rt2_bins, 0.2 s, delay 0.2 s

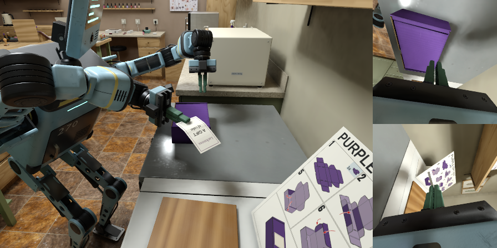R 625 -59 187, 96 -23 -18, 17 -8 98, 0. L 554 280 156, 18 -34 -93, 92 39 3, 5. Base. Camera 865 -587 491, -36 80 -48, 91 41 0

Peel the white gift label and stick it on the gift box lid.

0 112 159 129 128 129 157 255 128 128 128 128 128 128 237 128 128 128
